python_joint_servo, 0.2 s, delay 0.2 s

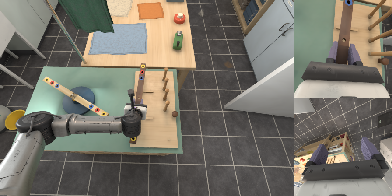R joints 125 24 61 122 -115 -84 129, 38 -607 479, 7 -11 -99, -97 20 -10, 94. L joints 50 29 -91 115 0 -84 -91, 471 56 103, 77 -5 -64, -6 -100 0, 30. Torso joints 753. Base. Head 2 66. Camera 219 2 739, 41 1 -91, 3 -100 0
right.servo_j([2.177, 0.427, 1.069, 2.129, -2.008, -1.469, 2.244])
right.gripper.move(0.094)
left.servo_j([0.879, 0.503, -1.591, 2.013, -0.006, -1.461, -1.592])
left.gripper.move(0.030)
torso.move(0.753)
base.move(0.000, 0.000, 0.000)
head.move(0.034, 1.152)

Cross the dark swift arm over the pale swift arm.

right.servo_j([2.177, 0.427, 1.070, 2.130, -2.007, -1.468, 2.244])
left.servo_j([0.918, 0.826, -1.608, 2.146, 0.024, -1.173, -1.672])
left.gripper.move(0.000)
